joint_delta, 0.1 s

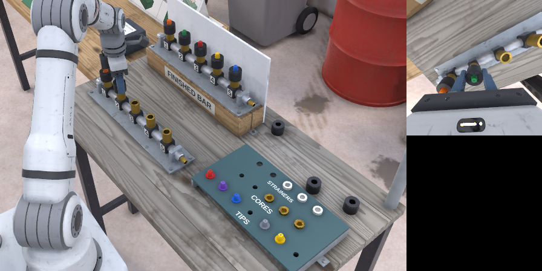R joints -49 38 90 0 52 -113, 446 450 106, 0 0 -100, -31 -95 0, 37. Torso joints 517. Base. Camera -29 -668 1048, 41 59 -70, 82 -58 -1

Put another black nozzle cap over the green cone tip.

R500501501500497785491 B500500500
